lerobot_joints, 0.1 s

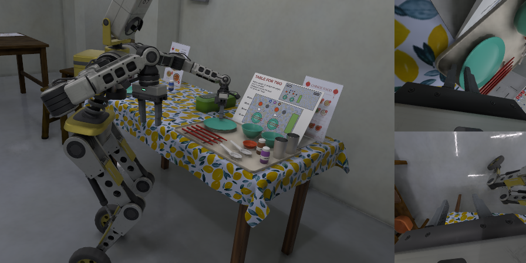R joints 120 99 -90 129 -79 113 -26, 270 -400 247, 8 -5 -100, -84 53 -9, 56. L joints 73 52 -89 58 -59 73 -3, 520 321 26, 0 -53 -85, 0 -85 53, 19. Torso joints 334. Base. Camera 467 -1417 646, -4 92 -38, 99 8 9
{"right_j1.pos": 119.7, "right_j2.pos": 98.6, "right_j3.pos": -90.2, "right_j4.pos": 129.2, "right_j5.pos": -79.3, "right_j6.pos": 112.7, "right_j7.pos": -26.0, "right_grip.pos": 51, "left_j1.pos": 73.2, "left_j2.pos": 51.6, "left_j3.pos": -89.0, "left_j4.pos": 57.8, "left_j5.pos": -59.0, "left_j6.pos": 73.1, "left_j7.pos": -3.4, "left_grip.pos": 17, "t1.pos": 333.9, "forward.pos": 0.0, "left.pos": 0.0, "turn_left.pos": 0.0}

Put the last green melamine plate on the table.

{"right_j1.pos": 119.7, "right_j2.pos": 98.5, "right_j3.pos": -90.2, "right_j4.pos": 129.1, "right_j5.pos": -79.2, "right_j6.pos": 112.7, "right_j7.pos": -26.0, "right_grip.pos": 51, "left_j1.pos": 73.1, "left_j2.pos": 51.6, "left_j3.pos": -89.0, "left_j4.pos": 57.8, "left_j5.pos": -58.9, "left_j6.pos": 73.1, "left_j7.pos": -3.6, "left_grip.pos": 0, "t1.pos": 333.7, "forward.pos": 0.0, "left.pos": 0.0, "turn_left.pos": 0.0}
